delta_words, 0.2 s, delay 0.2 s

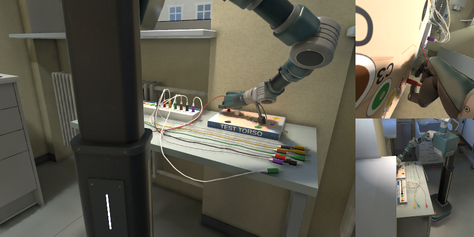R 242 289 1016, 0 45 89, -100 3 -2, 10, tips 16 29 107, 18 64 108, 7 43 69, -10 41 60, -22 40 54. Base. Camera 338, 0 32 95, 100 -1 0

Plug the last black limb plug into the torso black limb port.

R right 3 up 30 near 59 tipnear 9 ccw 7 tipright 5 close 1t501501499i500500500m499500504r500501504l500500503 B500500500
